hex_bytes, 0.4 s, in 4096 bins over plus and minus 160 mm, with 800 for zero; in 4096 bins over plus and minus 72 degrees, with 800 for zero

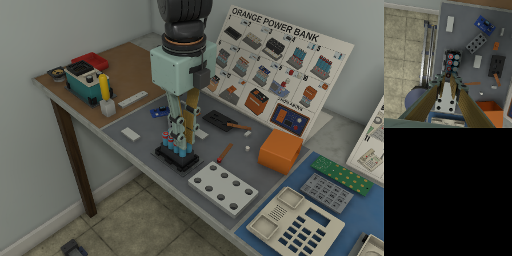R -11 537 615, 0 100 -1, 69 1 73, 17. Camera 643, 1 64 77, 100 -1 0

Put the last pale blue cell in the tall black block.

800802834800800800EFE
